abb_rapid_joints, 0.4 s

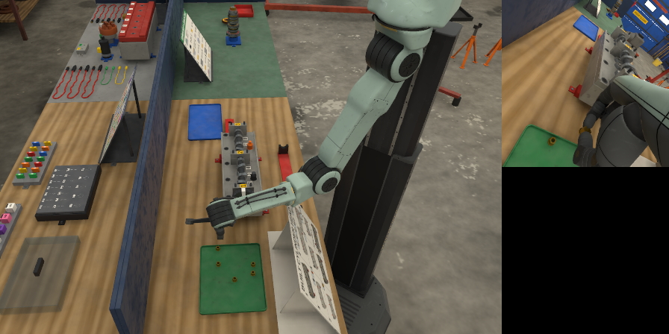R joints 29 20 74 -33 -112 114, 440 -327 123, 1 1 -100, -87 -50 -1, 0, tips 22 42 128, 24 69 131, 8 52 78, -14 50 69. Torso joints 838. Base. Camera 1145 248 1247, -62 -41 -67, -56 83 2
MoveAbsJ [28.8,20.4,74.1,-33.1,-112.0,113.6], vmax, fine, tool0;
g_MoveTo 0.0;
Set_thumb [22.2,42.1,127.7];
Set_index [24.3,69.1,130.5];
Set_middle [8.2,52.2,77.5];
Set_ring [-13.6,50.1,69.0];
Set_torso [837.8];
Set_base [0.0,0.0,0.0];

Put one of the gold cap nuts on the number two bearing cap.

MoveAbsJ [39.6,19.4,81.5,-37.9,-104.4,90.8], vmax, fine, tool0;
Set_thumb [22.7,49.0,124.9];
Set_index [25.5,62.0,127.1];
Set_middle [8.2,53.1,76.4];
Set_ring [-13.6,51.2,67.0];
Set_base [-0.1,0.0,0.0];
